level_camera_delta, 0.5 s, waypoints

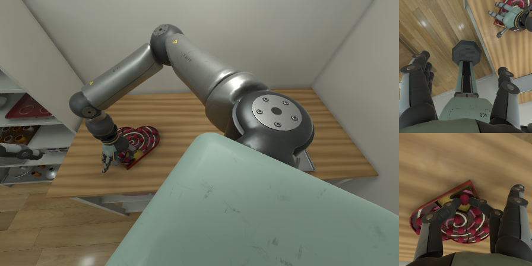R -324 612 298, -4 100 -3, -90 -5 -42, 13, tips 0 -18 145, 23 89 140, 0 13 146, -23 87 140. L -331 238 60, 0 100 0, 50 0 87, 126, tips 0 76 145, 23 -74 147, 0 -74 147, -23 -74 147. Base. Head -60 54. Camera 1464, 0 81 58, 100 0 0

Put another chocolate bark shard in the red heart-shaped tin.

R500512499500500500487t500504499i500503497m500496498r500500500 L500500500500500500500 B500500500 E501500
